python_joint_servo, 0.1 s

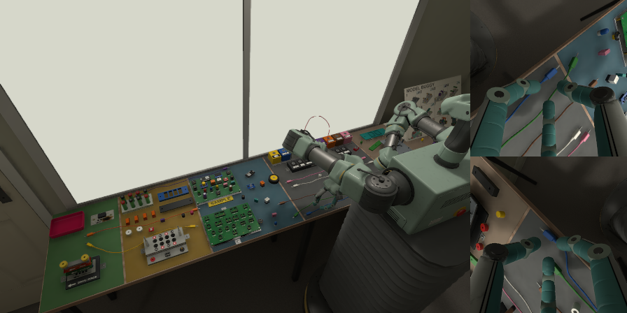R joints 86 15 -126 138 117 -121 74, 269 -203 61, 6 -54 -84, -10 83 -54, 25, tips 0 -21 146, 18 11 146, -18 10 146. L joints 87 16 -123 132 120 -119 70, 292 194 62, 1 55 -84, 0 84 55, 27, tips 0 21 147, 18 -11 147, -18 -10 146. Torso joints 429. Base. Camera -338 821 1099, 70 -25 -67, -35 -94 -2
right.servo_j([1.496, 0.256, -2.198, 2.414, 2.047, -2.111, 1.287])
right.gripper.move(0.025)
right.move_thumb(0.000, -0.021, 0.146)
right.move_index(0.018, 0.011, 0.146)
right.move_middle(-0.018, 0.010, 0.146)
left.servo_j([1.511, 0.279, -2.145, 2.299, 2.103, -2.084, 1.224])
left.gripper.move(0.027)
left.move_thumb(0.000, 0.021, 0.147)
left.move_index(0.018, -0.011, 0.147)
left.move_middle(-0.018, -0.010, 0.146)
torso.move(0.429)
base.move(0.000, 0.000, 0.000)

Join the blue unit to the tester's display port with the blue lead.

right.servo_j([1.490, 0.255, -2.202, 2.412, 2.043, -2.110, 1.289])
right.move_index(0.018, 0.010, 0.146)
right.move_middle(-0.017, 0.010, 0.146)
left.servo_j([1.505, 0.278, -2.149, 2.297, 2.099, -2.083, 1.224])
left.move_thumb(0.000, 0.022, 0.147)
left.move_index(0.019, -0.011, 0.147)
left.move_middle(-0.019, -0.010, 0.146)
